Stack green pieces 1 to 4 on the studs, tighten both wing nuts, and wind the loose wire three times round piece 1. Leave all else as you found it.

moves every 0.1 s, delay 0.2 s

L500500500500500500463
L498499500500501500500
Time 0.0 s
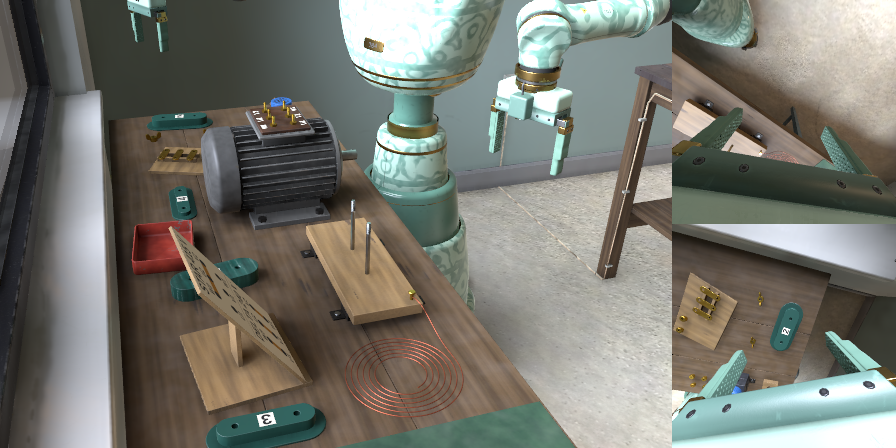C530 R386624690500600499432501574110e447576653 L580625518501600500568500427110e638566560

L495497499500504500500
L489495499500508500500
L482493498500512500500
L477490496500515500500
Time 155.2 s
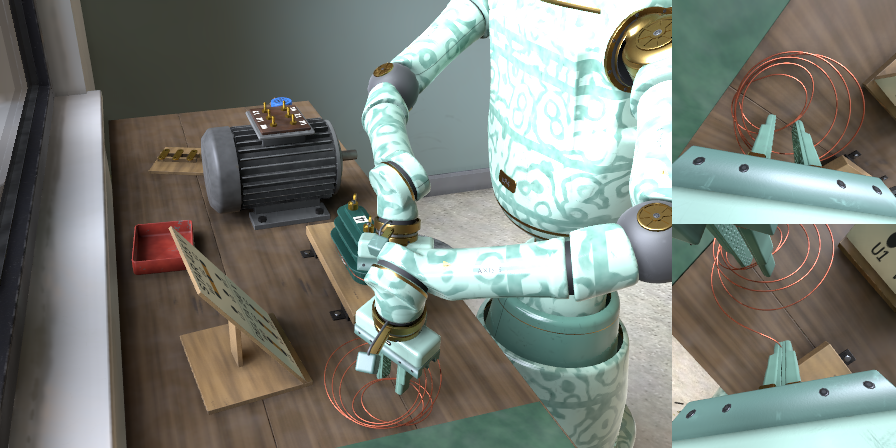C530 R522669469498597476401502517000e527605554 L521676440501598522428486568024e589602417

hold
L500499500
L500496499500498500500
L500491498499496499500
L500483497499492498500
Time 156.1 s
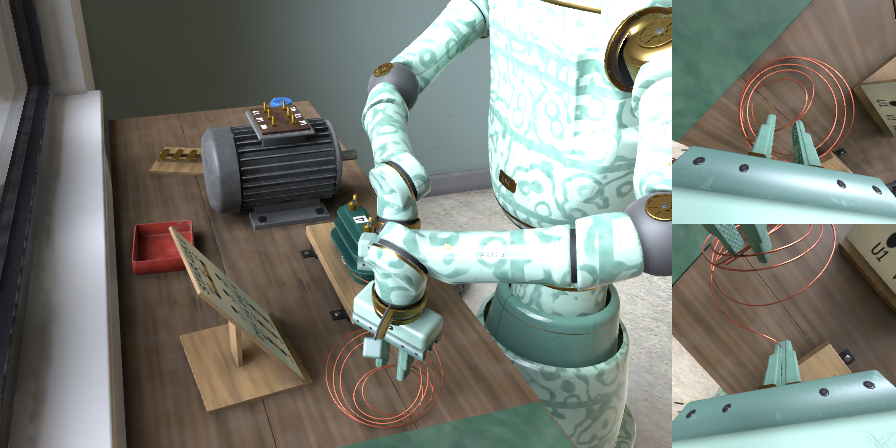C530 R523669469498597476401502517000e527605554 L520666439501598519418490556024e590597415

L500488497500494498500
L500494499
hold
hold
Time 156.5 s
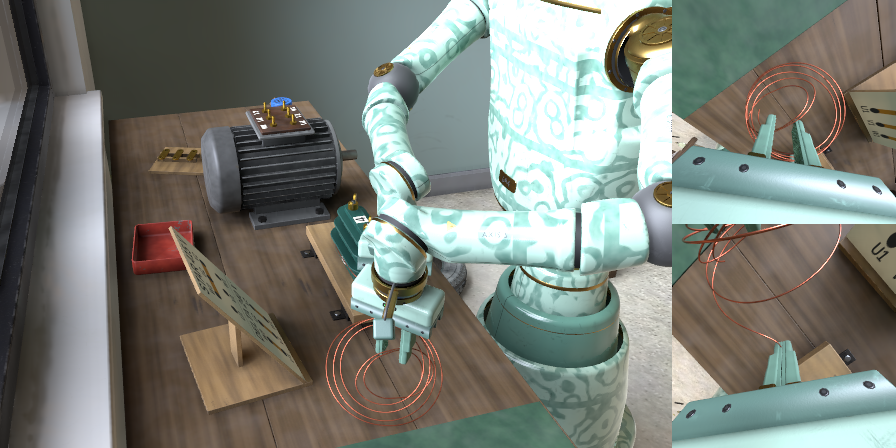C530 R523669469497597476401501517000e527605554 L520660438502598519412492547024e590594414

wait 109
L500499500
L500496502500499500500
L499493505500498500526
L497490507500496500500
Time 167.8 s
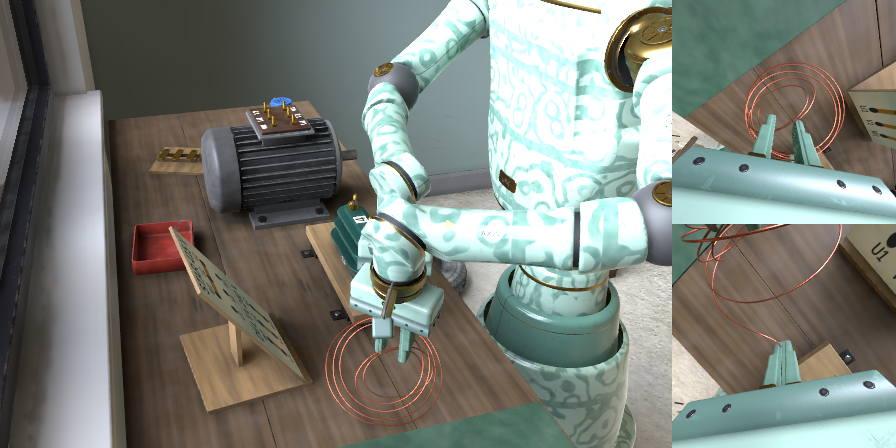C530 R523669469497597476401501517000e527605554 L520659438502598519412493547024e589594414

L493488508500494499500
L486490507499492500500
L480494504499489501500e485496504
L476496502499488502500
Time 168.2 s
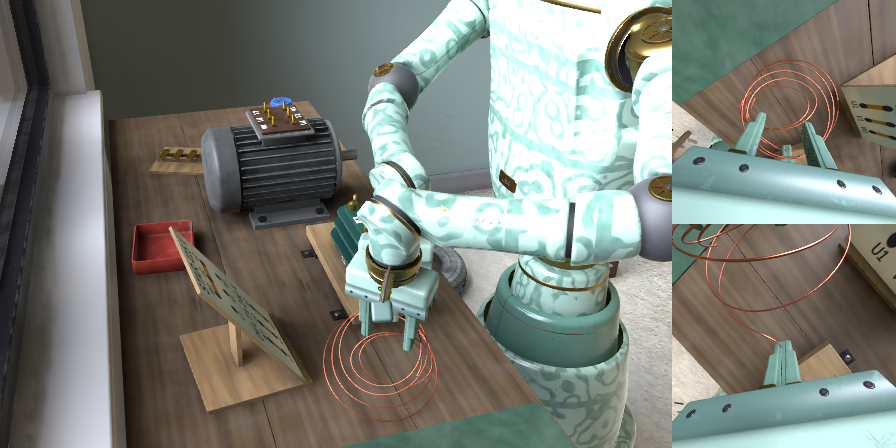C530 R523669469497597476401501517000e527605554 L516655441501598518408493540050e586593414

L477497501499489502500
L483497501500492501500
L490498501500495501500
L496499500
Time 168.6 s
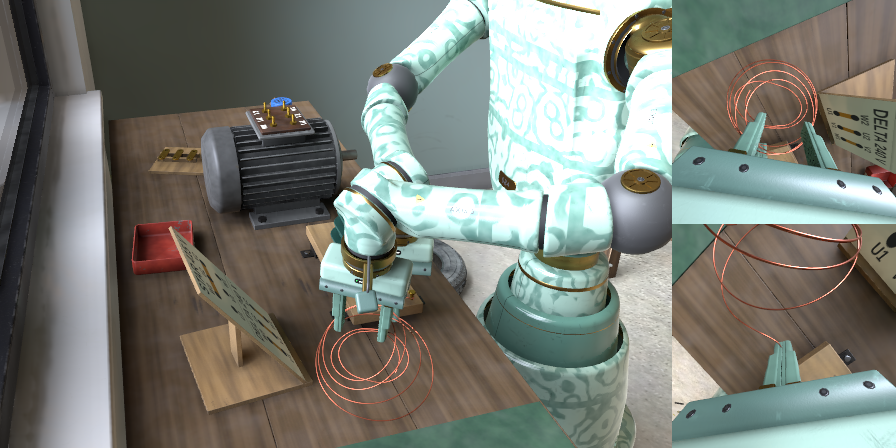C530 R522669469497597476401502517000e527605554 L507654442496598517404492525050e580592417

hold
hold
hold
hold
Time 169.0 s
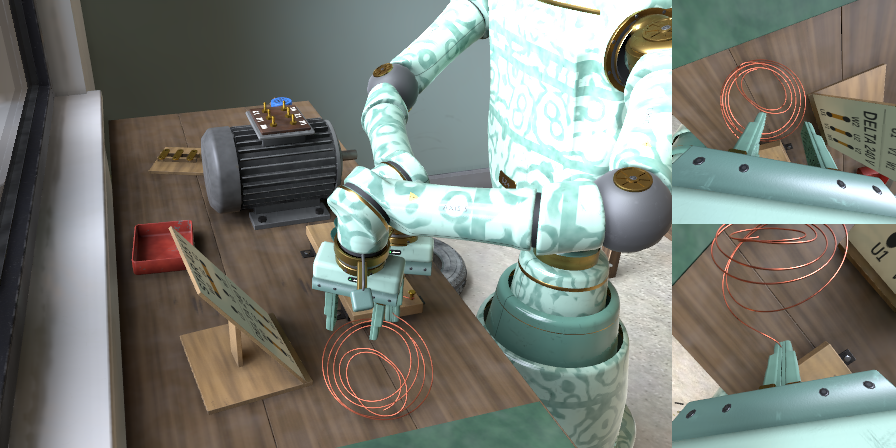C530 R522669469497597476401501517000e527605554 L506654442495598517403491523050e579592417

hold
hold
hold
hold
